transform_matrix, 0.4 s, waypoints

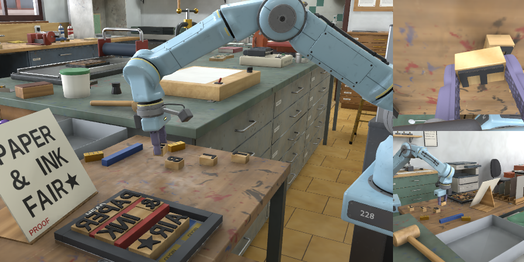R 418 -493 64, -5 13 -99, -90 -44 -1, 41. Base. Camera 1044 132 388, -74 -60 -30, -63 78 0
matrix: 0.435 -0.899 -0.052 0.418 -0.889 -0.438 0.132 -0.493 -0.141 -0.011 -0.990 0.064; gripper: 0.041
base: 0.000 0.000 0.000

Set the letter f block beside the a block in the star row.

matrix: -0.306 -0.951 0.050 0.479 -0.941 0.310 0.136 -0.417 -0.145 -0.006 -0.989 0.064; gripper: 0.035
